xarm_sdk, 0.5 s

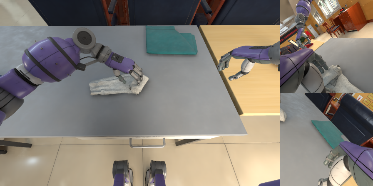R 467 -342 852, 0 -1 -100, 91 41 -1, 37, tips 15 21 124, 21 72 125, 4 73 125, -12 72 121. L 464 38 796, -7 -28 -96, 24 93 -29, 52, tips 15 -12 124, 21 -80 125, 4 -79 125, -12 -76 122. Base. Head 0 60. Camera 179 0 1192, 50 0 -87, 0 -100 0
right.set_servo_cartesian([467.5, -342.0, 852.4, -179.7, 0.4, 114.2])
right.set_gripper_position(324)
right.move_thumb(15.1, 20.9, 124.1)
right.move_index(20.8, 72.3, 124.9)
right.move_middle(3.8, 72.8, 125.0)
right.move_ring(-12.5, 72.5, 121.2)
left.set_servo_cartesian([463.8, 37.5, 796.2, -163.3, 0.1, 165.7])
left.set_gripper_position(464)
left.move_thumb(14.9, -12.4, 124.0)
left.move_index(21.0, -80.3, 124.9)
left.move_middle(4.2, -79.3, 125.1)
left.move_ring(-12.4, -75.9, 121.6)
base.move(0.0, 0.0, 0.0)
head.move(-0.1, 60.1)

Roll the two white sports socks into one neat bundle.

right.set_servo_cartesian([467.5, -342.2, 852.2, -179.7, 0.4, 114.2])
right.set_gripper_position(326)
right.move_thumb(14.9, 20.3, 124.1)
right.move_index(20.8, 72.8, 124.7)
right.move_middle(3.8, 72.9, 124.6)
left.set_servo_cartesian([466.1, 48.7, 795.1, -177.0, -0.2, 165.7])
left.set_gripper_position(445)
left.move_thumb(14.9, -14.3, 124.2)
left.move_index(20.9, -79.8, 125.3)
left.move_middle(4.4, -79.5, 125.3)
left.move_ring(-12.8, -80.2, 121.5)
base.move(-0.1, 0.1, 0.0)
head.move(-0.1, 60.0)
